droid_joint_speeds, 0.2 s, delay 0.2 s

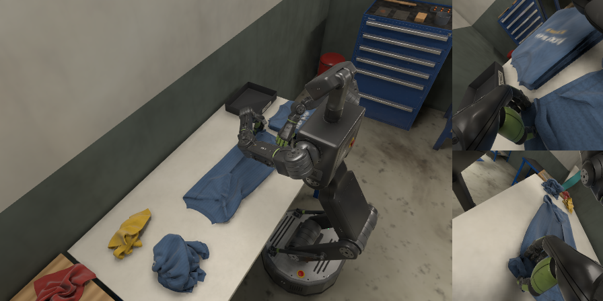R joints 26 67 -58 128 79 -51 -42, 273 -172 23, 0 0 -100, 3 100 0, 41, tips 15 19 124, 21 75 126, 4 75 125, -13 75 122, -28 77 109. L joints 64 -11 -79 46 85 -53 -43, 479 -200 19, 0 0 -100, -1 100 0, 38, tips 14 -20 124, 21 -74 126, 4 -74 126, -12 -74 122, -28 -76 109. Torso joints 437. Base. Camera -244 962 1294, 45 -52 -73, -80 -60 -6

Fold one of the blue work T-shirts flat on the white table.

[0.00, -0.01, 0.00, -0.01, 0.00, 0.00, -0.01, 0.57, 0.000, 0.000, 0.000, 0.000, 0.000, 0.000, 0.000, 0.000, 0.000, 0.000, 0.000, 0.000, 0.000, 0.000, 0.000, 0.00, 0.00, 0.00, -0.01, 0.00, 0.00, 0.00, 0.58, 0.000, 0.000, 0.000, -0.005, -0.003, 0.000, 0.000, 0.000, 0.000, 0.000, 0.000, 0.000, 0.000, 0.000, 0.000, 0.000, 0.000, 0.000, 0.00]
